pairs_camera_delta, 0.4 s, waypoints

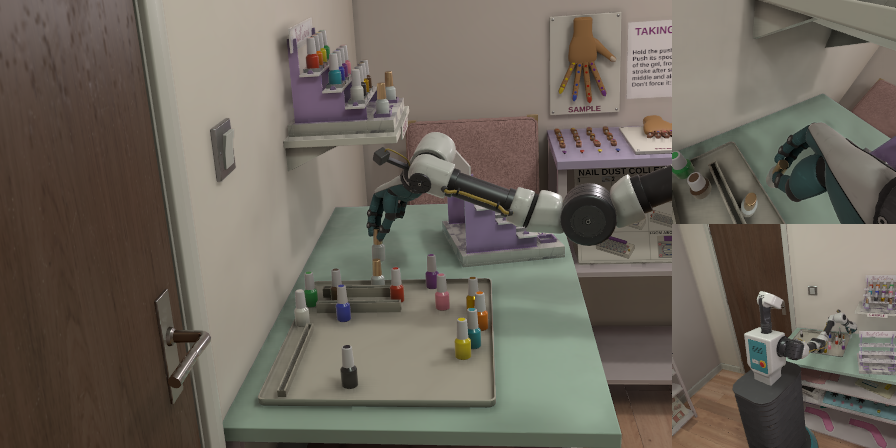R 88 18 1769, -26 94 21, -36 -30 89, 11, tips 15 34 124, 23 59 125, 6 60 125, -10 43 56, -22 42 51. Base. Camera 691, -8 -95 -31

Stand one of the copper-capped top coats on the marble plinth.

position x=+134 y=-86 z=-40 rotation rx=+7.1 ry=+12.6 rz=+13.0 grip=-11 thumb thumb_x=+0 thumb_y=+11 thumb_z=-4 index index_x=-1 index_y=-5 index_z=-1 middle middle_x=+0 middle_y=-6 middle_z=-2 ring ring_x=+0 ring_y=+0 ring_z=+0 little little_x=+0 little_y=+0 little_z=+0 | base forward=+0 left=+0 turn_left=+0.0
